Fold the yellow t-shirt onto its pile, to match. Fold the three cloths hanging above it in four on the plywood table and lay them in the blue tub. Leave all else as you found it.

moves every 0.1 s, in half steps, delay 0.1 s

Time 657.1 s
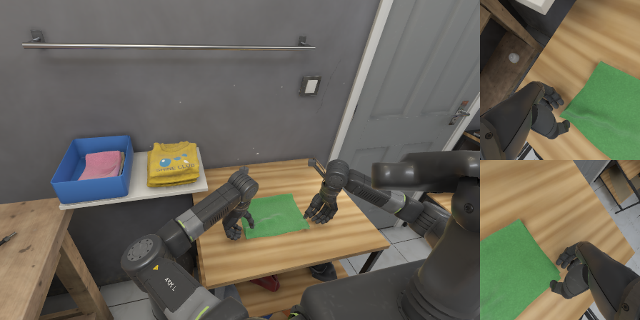C536 R578673407450583477568555548034t515522624i521571625m504572625r487572622l472574609e653636371 L514673390556583503583445489034t515478624i521429625m504429625r487429622l472426609e457633328

L494494497
hold
hold
hold
R502494500500492498500t500499500i500502500m500501500r500501500l500501500 L496494497499508504500t500502500i500498500m500498500r500498500l500498500
R502488502503484494500t500495500i500506500m500505500r500506500l500505500 L494488497499516508500t500505500i500494500m500495500r500494500l500495500
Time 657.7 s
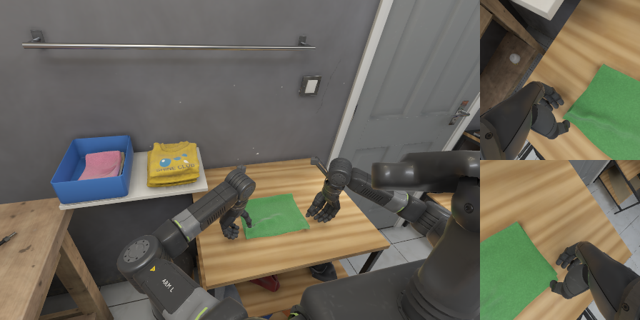C536 R579672408451583476568554550035t515522624i521571625m504572625r487572622l472574609e654636371 L513672390555584502583446488035t515478624i521428625m504428625r487428622l472426609e457633328

R503480507504474489500e493472515 L490480498498526510500l500495500
R503476509504468487500e494454519 L488476498498532514500e498470512
R504474511506466487500e495456517 L489474496499536516500e494452511
R504474511508464487500 L489476496499536516500e492450509
R503476509508464487500 L491478496501536514500
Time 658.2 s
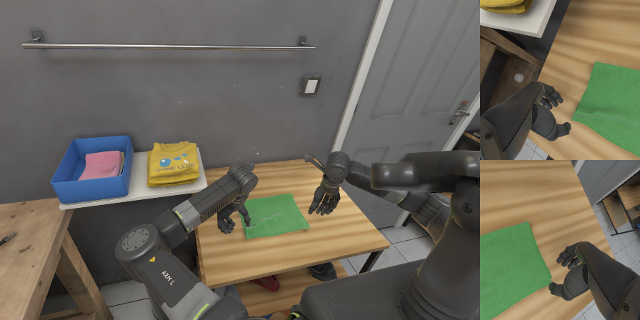C536 R580667410468589469556545570044t515517624i521577625m504577625r487578622l472579609e652627375 L510667389542590487583456465044t515483624i521423625m504424625r487423622l472421609e455624331

R500478510508464487500 L492478497502536513500
R498482510510464490500 L495480495504536513500
R498484510510464492500 L494482497504536513500
R498486510510464492500 L499486496506536511500
R496486511511464494500 L501488496506536509500
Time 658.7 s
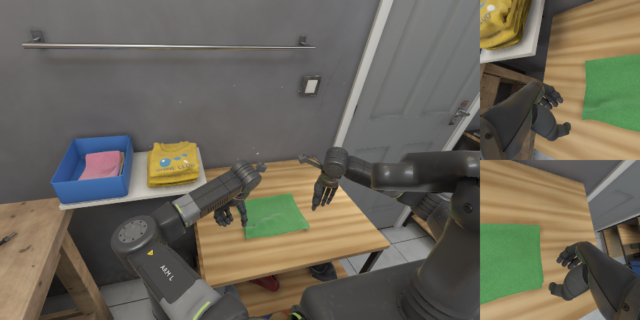C536 R581664413485594468536535586044t515517624i521577625m504577625r487578622l472579609e651624376 L508663388527594478573465441044t515483624i521423625m504424625r487423622l472421609e455620331

R494490511511466494500 L503490496507534507500
R494492511511466496500 L503492496509534508500
R494494511511464498500 L503494496509534506500
R494494511511464498500 L505494497509536506500
R492494513511464498500 L505494495507536505500e486490487
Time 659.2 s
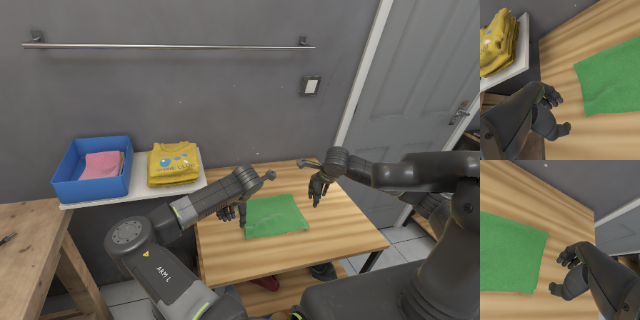C536 R580662417500597476505524597044t515517624i521577625m504577625r487578622l472579609e652622376 L508662388513597479549476417044t515483624i521423625m504424625r487423622l472421609e452618328

R489494514510466500500 L507494495508534503500
R489494514508464501500 L507494495510534502500e490506486
R489494514508464501500 L507494497510536502500
R489494514510464502500 L507496497508536501500
R489496514510466502500 L507496497508536501500
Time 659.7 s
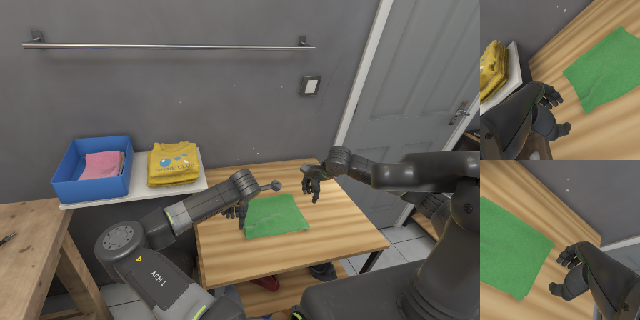C536 R577661421506598484476517596044t515517624i521577625m504577625r487578622l472579609e653621376 L509661387504598483524483404044t515483624i521423625m504424625r487423622l472421609e449618325

R489496514508464501500 L509496496508536501500
R489496514508464501500 L509496497508536499500
R489496514508464503500 L509496497508536499500
R489496514506464503500 L509498497506536499500
R487496514506464503500 L511498498506536499500
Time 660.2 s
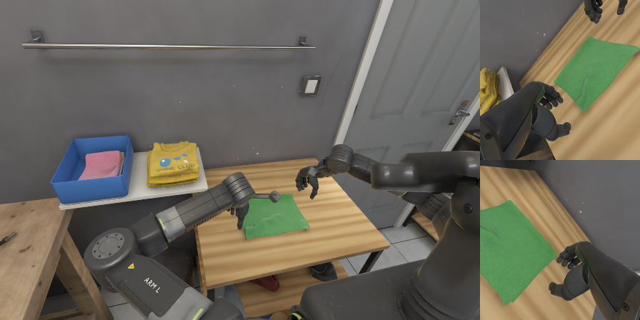C536 R574661426508599493446511584044t515517624i521577625m504577625r487578622l472579609e654622375 L511660387499599490491490401044t515483624i521423625m504424625r487423622l472421609e446619321

R483498513506464503500 L510498500506536499500
R479500513506464503500 L516500501505536497500
R475500512506464503500 L522500504505536497500
R474502511506464503500 L526502505505536497500
R468504510503464505500 L530504505505536497500
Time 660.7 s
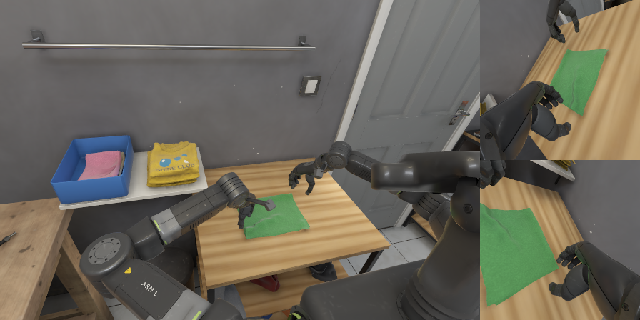C536 R568661430507600501420505559044t515517624i521577625m504577625r487578622l472579609e651623376 L516661389498600495456495410044t515483624i521423625m504424625r487423622l472421609e446620319

R466506510503464505500 L534506504505536497500
R462506507504464503500 L537506507504536499500e513502519
R460506507504464503500 L539506507502536498500
R460506505504464503500 L541506507503536496500
R459508503504462503500 L543510508503536496500
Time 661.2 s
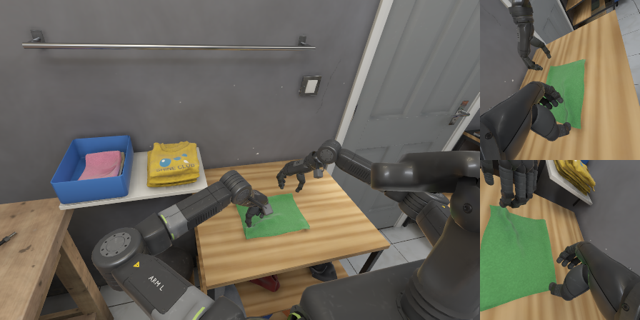C536 R558663433503600505405502530044t515517624i521577625m504577625r487578622l472579609e641625379 L526663391499600498429498429044t515483624i521423625m504424625r487423622l472421609e450622324

R460510499504462503500 L543510508503536496500
R458510496504464503500 L545510510502536498500
R458512494504464503500 L547510511502536498500
R455514492502464502500 L548514513500536498500
R453520489502464502500 L550520515500536498500
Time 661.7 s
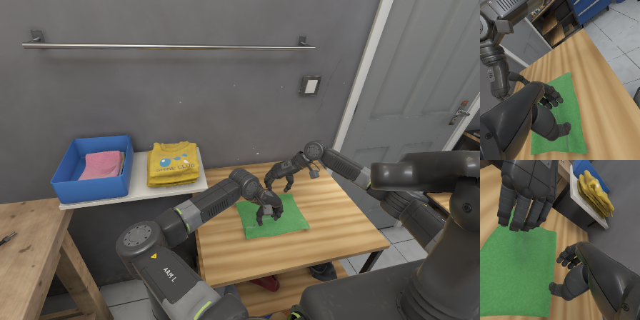C536 R547667433499600508400499497044t515517624i521577625m504577625r487578622l472579609e628627381 L538667394501600500410501456044t515483624i521423625m504424625r487423622l472421609e458625333

R453532489502466502500 L550534515500534498500
R457546490502470502500 L547546512502530498500
R475550493502480500500e456510494 L529550507502520498500
R491544494e480506496 L512544502
R502524498e496502499 L500524498
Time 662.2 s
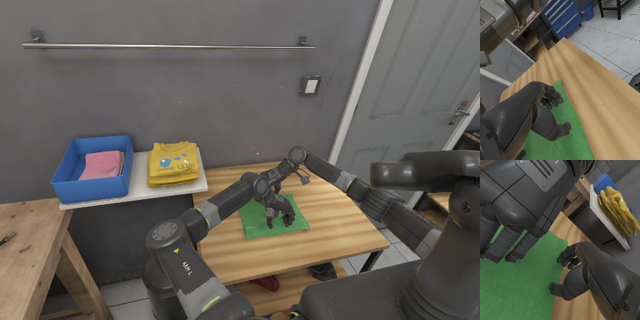C536 R538678431496600508403498475044t515517624i521577625m504577625r487578622l472579609e615629380 L547678397502600500403502477044t515483624i521423625m504424625r487423622l472421609e468632339

R501508496 L501508496
hold
R500498498
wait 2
L500498500
hold
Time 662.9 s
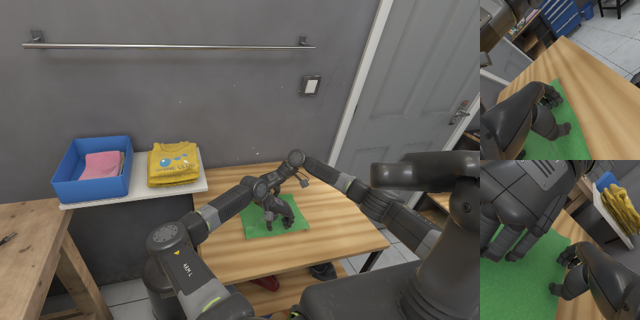C536 R538680431496600508403498476044t515517624i521577625m504577625r487578622l472579609e615630380 L547679397502600500403502476044t515483624i521423625m504424625r487423622l472421609e468633338

L500498500
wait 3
L500500498
R500500498 L500502498
R500502498 L500504498
R500504498 L500504498
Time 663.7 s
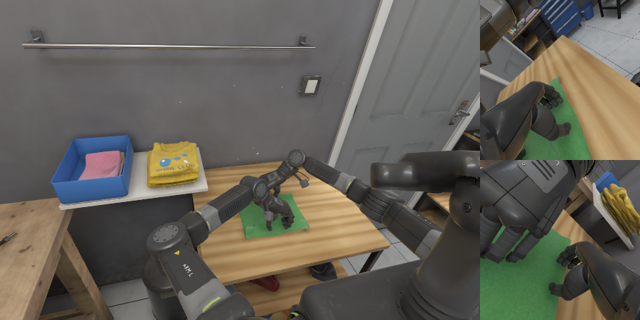C536 R538680431496600508403498476044t515517624i521577625m504577625r487578622l472579609e615630380 L546680397502600500403502476044t515483624i521423625m504424625r487423622l472421609e468633338

R500502498
L500500498
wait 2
R500500498t500499500 L500500498
L500502498t500501500
R500502498 Lt500501500
L500504498t500501501
hold
R502504498
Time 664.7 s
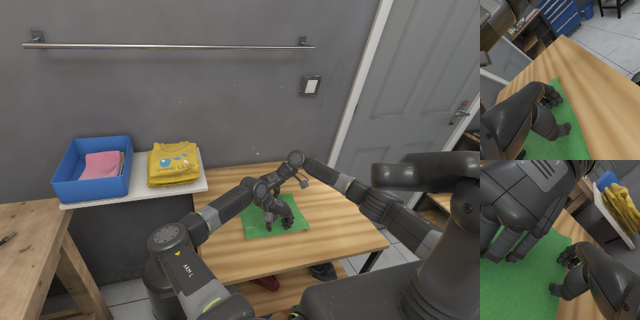C536 R538681431496600508403498475045t515517624i521577625m504577625r487578622l472579609e615630380 L547680397502600501403502476045t515483625i521423625m504424625r487423622l472421609e469633338

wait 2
Rt500504500i500495500m500496500r500495500l500496500 Lt500496500i500504500m500504500r500505500l500505500
Rt500505500m500495500l500495500 Lt500495500r500506500l500506500
Ri500495500r500494500l500495500 Li500504500m500504500r500506500l500506500
Ri500495500m500495500r500494500l500495500 L500504498t500494499i500504500m500504500r500506500l500506500
R500502498t500504500i500495500m500495500r500494500l500495500 Li500504500m500504500r500506500l500506500
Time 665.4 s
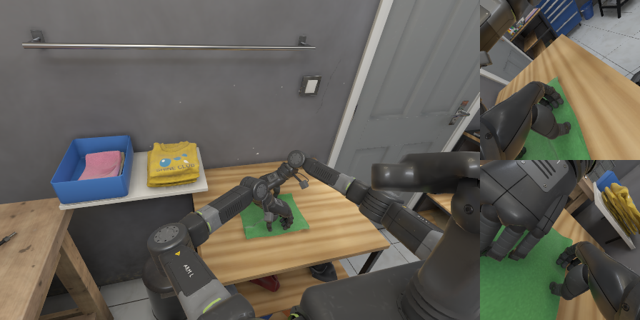C536 R538681431497600508403499476037t514519624i521571625m504571625r487571622l472573609e615630380 L546680397502600500403502476038t515481625i521428625m504428625r487430622l472428609e469633338

Rt501504500i500495500m500495500r500494500l501495500 L500502498t500494499i500504500m500504500r500506500l500505500
Rt501505500i500494500m500495500r500494500l501495500 L500502498t500496500i500504500m500504500r500506500l500505500
Rt501505500i500494500m500495500r500494500l500495500 Lt500496500i500504500m500504500r500506500l500505500
Rt500505500i500494500m500495500r500494500l500495500 Li500504500m500504500r500506500l501505500
Rt500505500i500494500m500495500r500494500l500495500 L500504498t500496500i500504500m500504500r500506500l501505500
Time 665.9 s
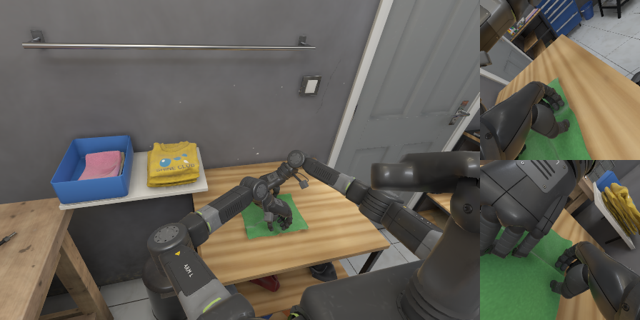C536 R538681431496600508403499476025t515523624i521563626m504563625r487561622l472565609e615630380 L546680397502600500403502476027t515476624i521433625m504435625r487439622l472437609e469633338

R502504498t500506500i500494500m500495500r500494500l500495500 Lt500496500i500505500m500504500r500506500l500505500
Rt501506500i500493500m500495500r500494499l500495500 Lt500495500i500505500m500504500r500506499l500505500
Rt501506500i500493499m500495500r500494499l500495500 Lt500495500i500505500m500504500r500506499l500505500
Rt501506500i500493499m500495500r500494500l500495500 Lt500495500i500505500m500504500r500506500l500505500
Rt500506500i500493499m500495500r500495500l500495500 Lt501494500i500505500m500504500r500505500l500505500
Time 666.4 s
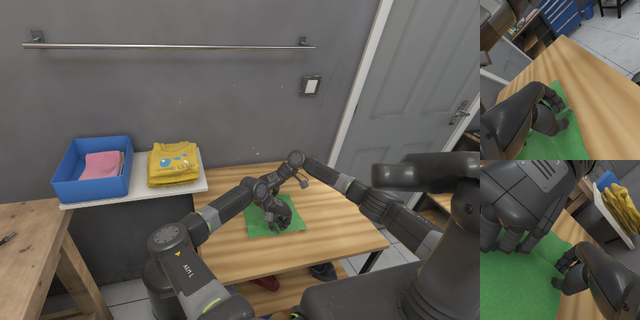C536 R538681431496600508403498475011t515529625i521555626m504556625r487553621l472558609e615630380 L547680398502600501403502476017t514472624i521439625m504440625r487448621l472444609e469633338

Rt500507500m500495500r500495500l500494500 Lt501494500i500505500m500504500r501505500l500505500
R500504498t500508499i500495499m500495500l500494500 Lt500494500i500505500m500504500l500505500
Rt501503499i500495499m500495500l500495500 Lt500494500i500506500m500504501
R500504498t501509498i500497499m500499499 Lt500493499i500506499m500504500
R500502498t502520494i499491497m500497498 Lt500497499i500508499m500505500
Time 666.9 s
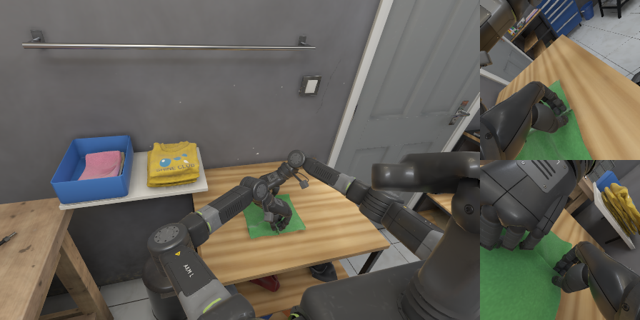C536 R538680431496600508403499476003t514532625i521550626m504549626r487547622l472549610e615630380 L547680398502600501403502476006t515467625i521445626m504446626r488453622l472451609e469633338

Rt504531488i498486494m500494496 Li500504499m500506499
Rt505534485i498485493m500492496 L499504496i500503499m500506499
R500504498 Lt501492498i500504498m500501499
Lt502480494i499510496m501503497
R500502498t505532486i498483492 Lt504470489i499515494m501506496
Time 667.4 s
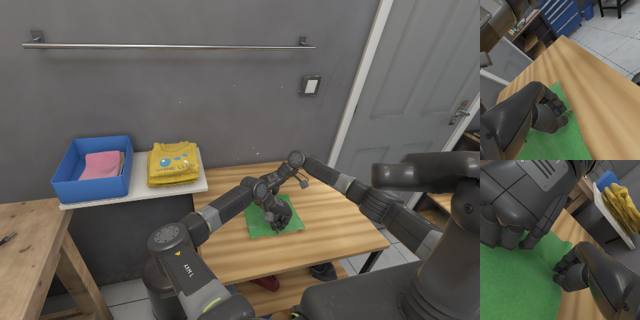C536 R538681431496600508403498476000t514536624i522550625m503549625r487547622l472549609e615630380 L547680398502600501403502476002t514466625i521448626m504449625r488453622l472451609e469634338

L498504498t504468486i498518492m501508496
R500504498t505532486m502492496
hold
hold
hold
R500502498 L499506496t504469486
hold
hold
hold
hold
R500504498 L499504496
hold
hold
L499506496
R500502498
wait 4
R500492498 L499494496
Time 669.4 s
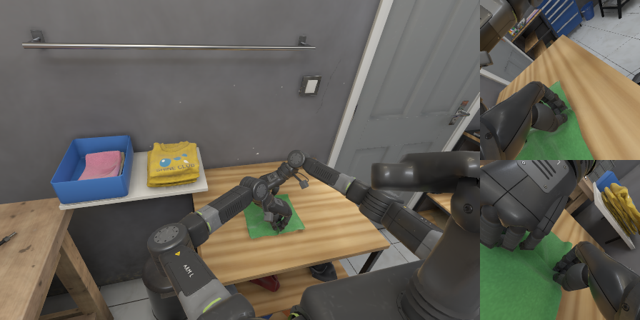C536 R538680431496600508403499476000t514537625i521551626m503549625r487547622l472549609e615630380 L547680398502600501403503476000t515464624i523448626m505449625r488453622l472451609e469634338

R501478496 L499480496498500502500
R501456496500502502500 L497460495
R501442496 L497444495500500502500
R499436496 L494438497
R495438495 L494438497
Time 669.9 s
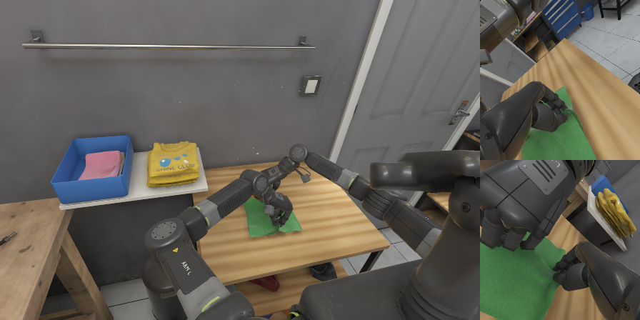C536 R538672431496600508403498476000t514538625i521551626m503549625r487547622l472549609e617628381 L546672397501600500403501476000t515463624i523448626m505449625r488453622l472451609e468630339

R489440496 L491440496
R485440495 L487438496
R483440493 L483440493e488466500
R483444493 L481444492
R483454493 L483456493
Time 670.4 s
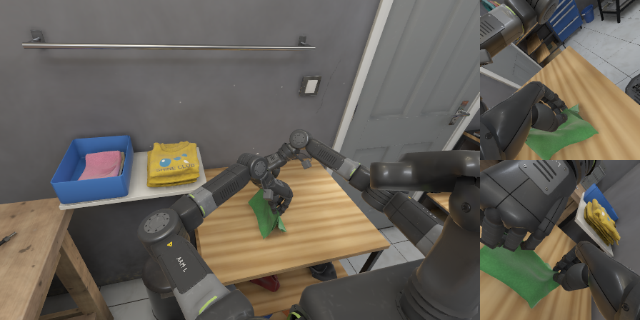C536 R534655430496600508403498476000t514538625i521551626m503549625r487547622l472549609e614619383 L542655396501600500403501476000t515463624i523448626m505449625r488453622l472451609e464621339

R487468494 L487468496
R492482497 L492482497
hold
R500498498 L502498498
hold
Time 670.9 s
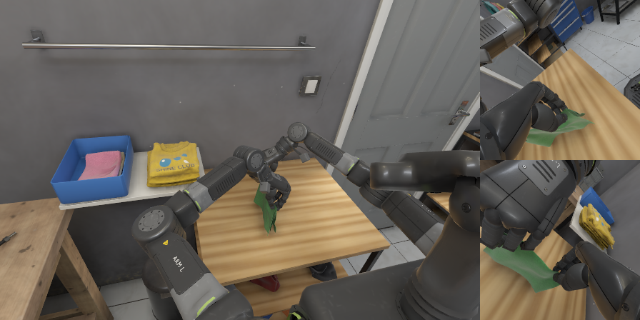C536 R532651429496600508403498476000t514538625i521551626m503549625r487547622l472549609e612617383 L540651396501600500403501476000t515463624i523448626m505449625r488453622l472451609e463619339

hold
hold
hold
hold
R502498498
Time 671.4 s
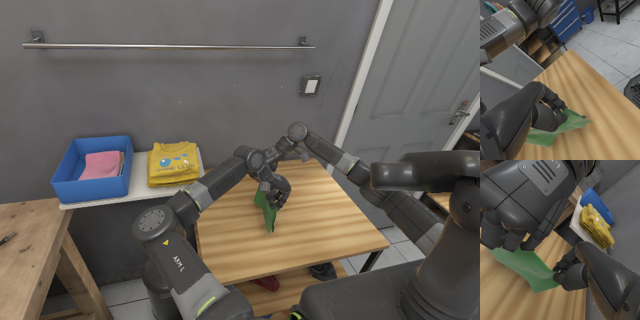C536 R532651429496600508403498476000t514538625i521551626m503549625r487547622l472549609e612617383 L540651396501600500403501476000t515463624i523448626m505449625r488453622l472451609e463619339

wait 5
R508506499 L508506499500500502500
R516518501500500502500e514506501 L516518501499500504500
R528528505499500506500 L528528505499500506500
R539530507499500508500 L539532507499500508500
R549528511498500510500 L549528509498500510500
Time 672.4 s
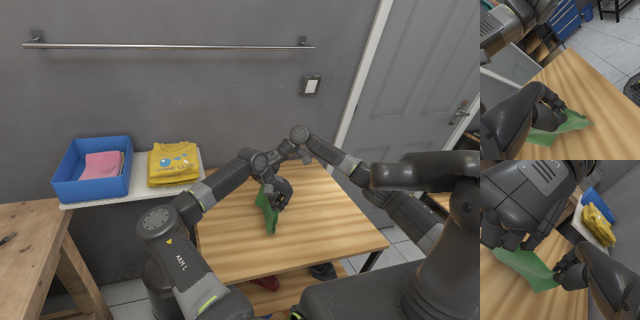C536 R536655430493600507403495476000t514538625i521551626m503549625r487547622l472549609e618620383 L544655397498600499403498476000t515463624i523448626m505449625r488453622l472451609e468620342

R553522512498500512500 L551522509498500510500
R555518510496500513500 L553518512498500512500
R553518510496500513500 L553518512498500514500
R553520512496500513500 L553518512498500514500
R553522512498500514500 L551522509497498516500e564486528
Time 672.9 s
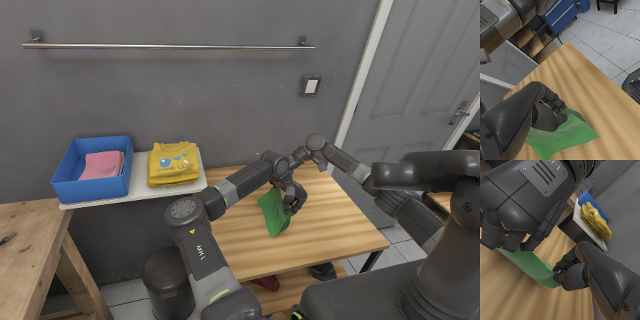C536 R548661433484599505404485477000t514538625i521551626m503549625r487547622l472549609e627626381 L556661400489599497403488477000t515463624i523448626m505449625r488453622l472451609e479620348

R551524509497500516500 L551524509497500516500
R547526509495500515500 L549524509497500516500
R547530511495500515500 L547528509497500516500
R545532510497500516500 L543530510497500516500
R545532508497500516500 L543532510498500514500
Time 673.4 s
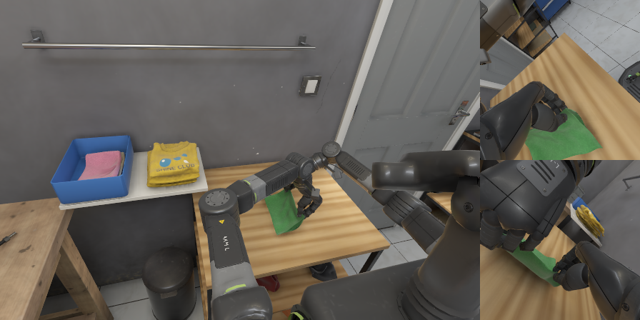C536 R560668436470595501407471477000t514538624i521551626m503549625r487547622l472549609e635633378 L569668403475597493406474477000t515463624i523448626m505449626r488453622l472451609e498618354

R545532508495500515500 L545532508498500514500
R545532508496500513500 L545532508497500516500
R543528508498500512500 L545530508498500514500m500509495
R535520506498500510500 L539520507498500510500
R526510503 L528510505
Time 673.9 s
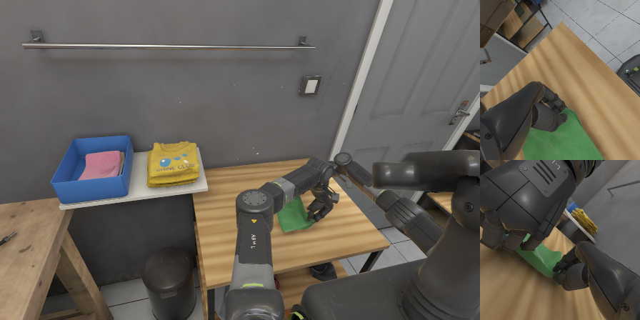C536 R572677439457590499412458479000t514538624i521551626m503549625r487547622l472549609e637638376 L580677406462592489411461478000t515463624i523448626m505449626r488453622l472451609e520619355

R512502500500500502500 L512502502502500502500
hold
L498498498
hold
Rt504530486 Lt504470487i496517493r499500500
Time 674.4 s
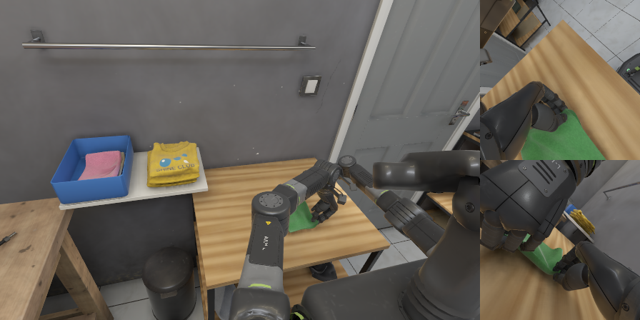C536 R576678440455589498413455479000t514538624i521551626m503549625r487547622l472549609e636638376 L584679407460591489412458478000t515463624i523448626m505448626r488453622l472451609e527619354

Rt503520491i499491496m501499498r500506501l499505501 L498496498t503480492i497509496m500502498r499494501l499494501
R500496498t501500498i500509501m501510500r500513501l498514501 Lt501500499i499491501m499490500r499485501l498486501
Rt501485500i499518500m501522502r500522500l499522501 Lt501513500i499483500m499482501r499478500l500479501
Rt501482501i499517500m501519501r500516500l501516499 Lt501517501i499483500m500485500r500483499l501484500
Rt500484501i499515499m501513500r501508499 L499496496i499486499m500489499r501490499l501492499
Rt500494500i500506499m500504499r500505499l501506499 Lt500506500i500494499r501495500l501495499
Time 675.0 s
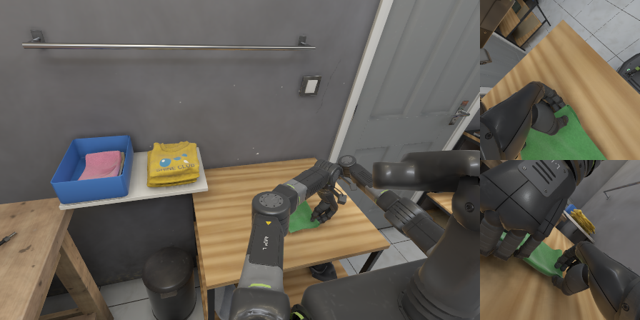C536 R576678440455589498413456479024t515528624i521566626m504568626r487567622l471568611e636638376 L584679407460591489412458478023t515472624i521434626m504433626r486433622l471431610e527619355

Lm500498500
Rr500503500
Li500501500
hold
L498496498
R499496496
R501494496 L500494498
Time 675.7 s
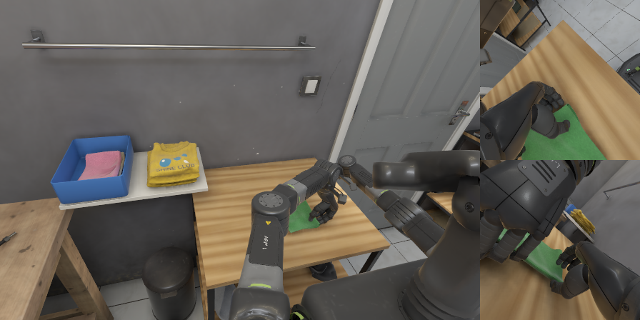C536 R576678440455589498413456479034t515522624i521572625m504572625r488572621l472574610e636638376 L584678407460591489412458478034t515478624i521429625m504428626r487428622l472427609e527618355

R502492498 L502492498
R506490499 L506492499
R510490500 L510492500
R516490501 L511494498e521488498
R516490501 L509494497e516486499
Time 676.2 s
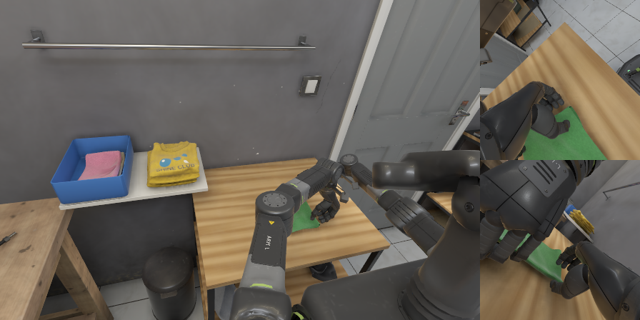C536 R578677441455589498413456479034t515522624i521572625m504572625r488572621l472574610e637637376 L586677407460591489412458478034t515478624i521429625m504428626r487428622l472427609e530617354

R510492500e501486506 L502494498
hold
hold
R499498496
hold
hold
